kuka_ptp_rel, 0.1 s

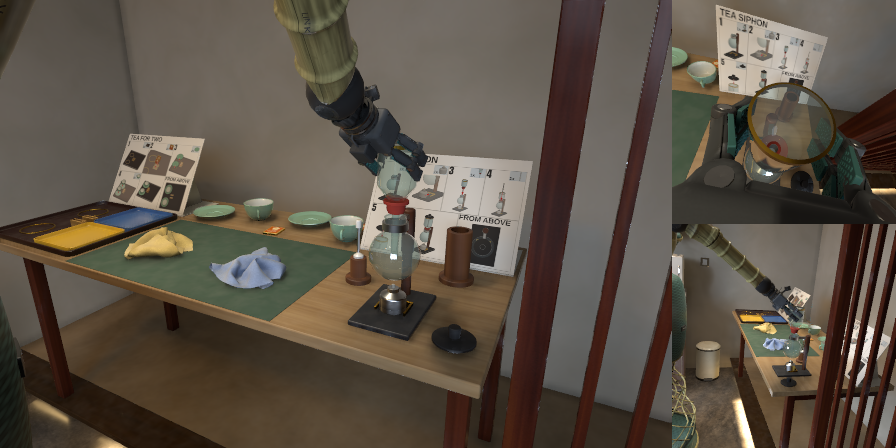R joints 155 14 28 113 72 23 95, 822 -56 320, 79 15 -60, 20 -98 1, 77. Torso joints 519. Base. Camera 207 -612 473, 61 73 -31, 77 -64 -1

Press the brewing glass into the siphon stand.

PTP_REL {A1 -0.69, A2 0.36, A3 0.35, A4 0.21, A5 -1.50, A6 0.61, A7 1.07}
GRIP(67.5)
SET_torso({t1 -0.9})
